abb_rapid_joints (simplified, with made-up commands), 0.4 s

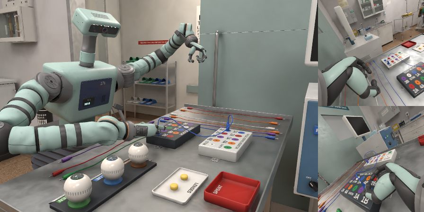R joints 50 67 -46 120 -85 14 -128, 487 -60 928, -21 95 -21, 98 21 -5, 5, tips 17 28 89, 16 53 91, 5 38 53. L joints 86 106 -39 109 137 -82 68, 483 299 1141, 0 -43 -90, -100 0 0, 12, tips 14 -22 90, 14 -56 92, 5 -37 62. Torso joints 156. Base. Camera 951 -789 1194, -51 83 -21, 85 52 0
T_ROB_R: MoveAbsJ [49.9,66.9,-45.7,119.9,-85.4,14.4,-127.5], v10, fine, tool0;
T_ROB_R: g_MoveTo 4.8;
T_ROB_R: Set_thumb [16.8,28.0,89.5];
T_ROB_R: Set_index [15.6,52.8,90.8];
T_ROB_R: Set_middle [5.2,38.0,53.4];
T_ROB_L: MoveAbsJ [86.2,105.6,-38.6,109.3,137.2,-82.1,68.0], v10, fine, tool0;
T_ROB_L: g_MoveTo 11.6;
T_ROB_L: Set_thumb [14.2,-22.3,90.0];
T_ROB_L: Set_index [14.4,-56.1,91.7];
T_ROB_L: Set_middle [5.2,-36.7,62.1];
Set_torso [155.8];
Set_base [0.0,0.0,0.0];

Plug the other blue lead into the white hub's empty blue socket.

T_ROB_R: MoveAbsJ [48.6,70.4,-37.3,120.4,-76.5,20.9,-133.9], v150, fine, tool0;
T_ROB_R: g_MoveTo 9.9;
T_ROB_R: Set_thumb [14.8,24.0,90.5];
T_ROB_R: Set_index [14.9,55.3,91.0];
T_ROB_R: Set_middle [5.2,37.7,60.3];
T_ROB_L: MoveAbsJ [86.1,105.5,-38.6,109.3,137.1,-82.1,68.0], v10, fine, tool0;
T_ROB_L: Set_thumb [14.2,-21.8,90.0];
T_ROB_L: Set_index [13.9,-55.9,91.6];
T_ROB_L: Set_middle [5.2,-36.8,61.6];
